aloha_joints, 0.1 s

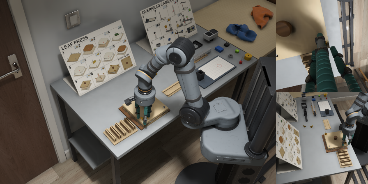R joints -22 49 13 136 -9 35 71, 428 -52 862, 0 -1 -100, -96 27 0, 44. Torso joints 691. Base. Camera 376 953 2057, 6 -70 -71, -100 -9 1
[-0.389, 0.848, 0.227, 2.382, -0.164, 0.612, 1.238, 0.35, 0.691, 0.000, 0.000, 0.000]

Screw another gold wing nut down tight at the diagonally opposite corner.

[-0.319, 0.749, 0.207, 2.417, -0.156, 0.594, 0.789, 0.35, 0.691, 0.000, 0.000, 0.000]
